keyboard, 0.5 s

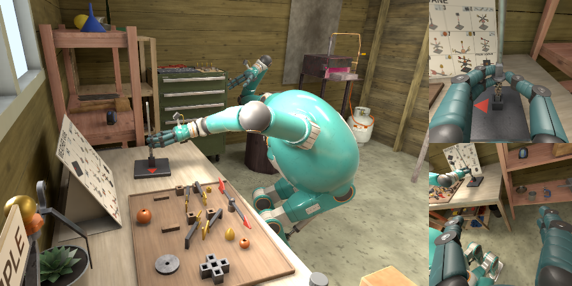R 129 289 1549, -69 50 -52, -49 21 85, 126, tips 0 -75 146, 12 74 147, -12 74 147. L -230 403 1008, -95 22 -20, -20 2 98, 11, tips 0 15 145, 12 -13 146, -12 -13 146. Base. Camera 525, 1 37 93, 100 -2 0

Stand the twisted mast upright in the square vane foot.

L> f12 s1 e1 x11
